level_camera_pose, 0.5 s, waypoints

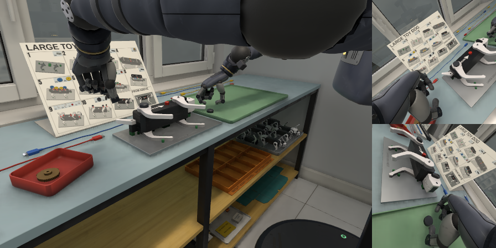R 103 271 890, 0 100 0, -100 0 -4, 21, tips 17 22 106, 17 72 108, 6 43 74, -10 40 66, -21 39 59. L -170 152 517, 14 99 9, 54 0 -84, 12, tips 18 -28 107, 18 -66 108, 7 -43 74, -10 -40 66, -21 -39 60. Base. Camera 1024, 1 37 93, 100 -2 0
R526568472500600500400500496021t500500500i500500500m500500500r500500500l500500500 L457538379514599509554500416012t500500500i500500500m500500500r500500500l500500500 B500500500

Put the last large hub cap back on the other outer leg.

R525575473t500500501i501500500 Ll500500499
